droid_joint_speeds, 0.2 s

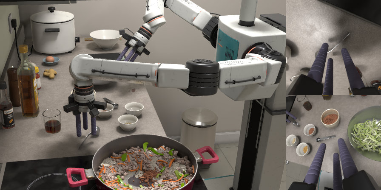R joints 127 59 67 137 50 73 17, 556 -129 134, 64 21 -74, 62 -71 33, 40. L joints 101 29 77 62 68 106 115, 759 217 32, 0 0 -100, 89 46 0, 43. Torso joints 690. Camera 881 1447 773, -23 -87 -44, -97 25 2

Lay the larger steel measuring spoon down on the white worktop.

[0.00, 0.00, 0.00, 0.00, 0.00, 0.00, 0.00, 0.65, 0.00, 0.01, 0.00, 0.04, 0.00, 0.00, 0.03, 0.63, 0.000]
